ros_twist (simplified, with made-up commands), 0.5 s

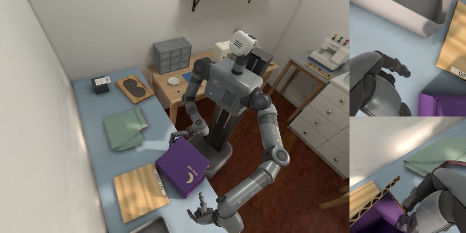R 525 -3 87, 77 31 -56, 37 -93 0, 0, tips 17 36 124, 24 53 126, 6 45 65, -13 42 58. L 646 311 98, -34 -78 -52, -70 -16 69, 62, tips 17 7 124, 28 -99 125, 6 -44 75, -13 -40 66. Base. Camera 905 352 1046, -45 -43 -78, -74 67 6

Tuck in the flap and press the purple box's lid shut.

right_twist: {linear: {x: 0.000, y: 0.000, z: 0.000}, angular: {x: 0.00, y: 0.00, z: 0.00}}
right_gripper: {position: 0.000}
right_thumb: {thumb_x: 0.000, thumb_y: 0.000, thumb_z: 0.000}
right_index: {index_x: 0.000, index_y: 0.000, index_z: 0.000}
right_middle: {middle_x: 0.000, middle_y: 0.000, middle_z: 0.000}
right_ring: {ring_x: 0.000, ring_y: 0.000, ring_z: 0.000}
left_twist: {linear: {x: 0.005, y: -0.058, z: -0.001}, angular: {x: -0.03, y: 0.26, z: -0.10}}
left_gripper: {position: 0.062}
left_thumb: {thumb_x: 0.000, thumb_y: 0.000, thumb_z: 0.000}
left_index: {index_x: 0.000, index_y: 0.000, index_z: 0.000}
left_middle: {middle_x: 0.000, middle_y: 0.000, middle_z: 0.000}
left_ring: {ring_x: 0.000, ring_y: 0.000, ring_z: 0.000}
cmd_vel: {linear: {x: 0.000, y: 0.000}, angular: {z: 0.000}}
